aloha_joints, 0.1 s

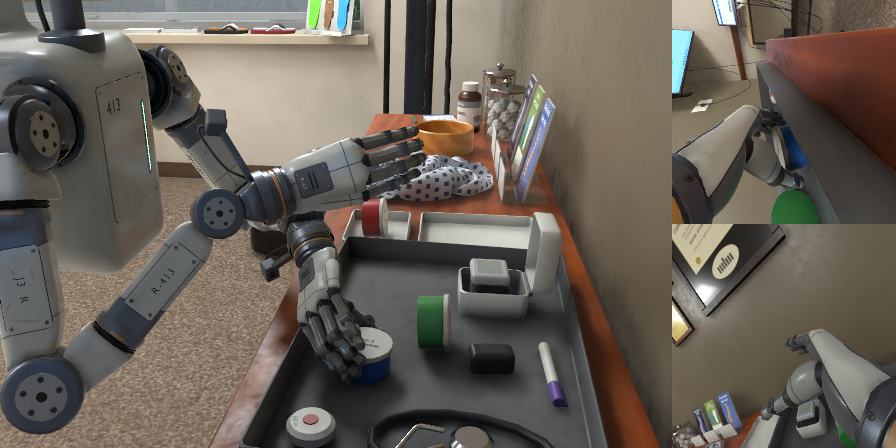R joints 7 20 -27 137 1 -32 89, 426 16 277, 42 90 -7, 84 -36 40, 96, tips 15 -12 123, 21 106 124, 4 106 125, -13 107 122, -28 104 102. L joints 22 22 -50 113 35 -50 -66, 423 -72 32, 74 -20 -64, 26 97 0, 85, tips 15 3 124, 21 -95 125, 4 -97 126, -13 -95 121, -28 -95 107. Torso joints 503. Camera 516 -793 505, -16 91 -38, 99 17 -1
[0.383, 0.377, -0.865, 1.971, 0.605, -0.864, -1.155, 0.88, 0.015, 0.003, 0.124, 0.021, -0.095, 0.125, 0.004, -0.097, 0.126, -0.013, -0.095, 0.121, -0.028, -0.095, 0.107, 0.114, 0.345, -0.473, 2.389, 0.011, -0.561, 1.546, 1.00, 0.015, -0.012, 0.123, 0.021, 0.106, 0.124, 0.004, 0.106, 0.125, -0.013, 0.107, 0.122, -0.028, 0.104, 0.102, 0.503]

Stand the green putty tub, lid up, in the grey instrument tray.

[0.383, 0.377, -0.865, 1.971, 0.605, -0.864, -1.156, 0.85, 0.015, 0.002, 0.124, 0.021, -0.095, 0.125, 0.004, -0.095, 0.126, -0.012, -0.095, 0.121, -0.028, -0.096, 0.107, 0.114, 0.345, -0.473, 2.389, 0.011, -0.561, 1.546, 1.00, 0.015, -0.012, 0.123, 0.021, 0.106, 0.124, 0.004, 0.106, 0.125, -0.013, 0.107, 0.122, -0.028, 0.104, 0.102, 0.503]
